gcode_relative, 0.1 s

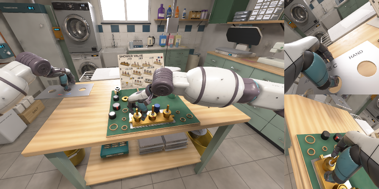R 657 -63 76, 0 -1 -100, 74 67 0, 32, tips 21 21 153, 22 94 155, 8 54 96. L 924 344 143, 19 0 -98, -98 0 -19, 50, tips 21 -23 153, 30 -93 155, 6 -94 155. Base. Head -10 33. Camera 239 -16 478, 83 -14 -55, -17 -99 0

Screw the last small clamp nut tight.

T1 G91 G1 X0.6 Y-0.4 Z-0.4 A-0.4 B-0.2 C7.7 S32.1
T1 M100 (middle) 0.1 0.3 1.6
T2 G91 G1 X0.0 Y0.0 Z0.0 A0.0 B0.0 C0.0 S35.1
